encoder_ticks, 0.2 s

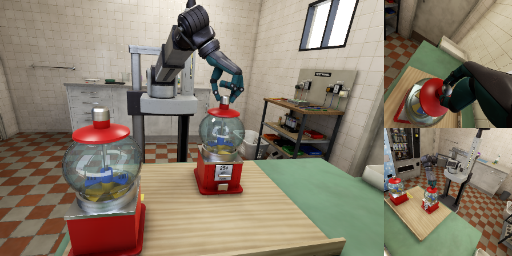R joints -7 106 164 34 -90 -62, 679 186 313, -1 0 -100, 29 96 0, 25, tips 15 27 122, 24 67 123, 7 68 123, -8 31 77, -18 32 69. Torso joints 655. Base. Camera 1234 -17 401, -93 17 -32, 16 98 6
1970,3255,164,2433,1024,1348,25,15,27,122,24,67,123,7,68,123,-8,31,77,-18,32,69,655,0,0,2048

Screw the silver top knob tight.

1964,3260,148,2397,1077,1440,10,16,41,118,23,60,121,6,58,120,-8,30,73,-16,31,65,655,0,0,2048
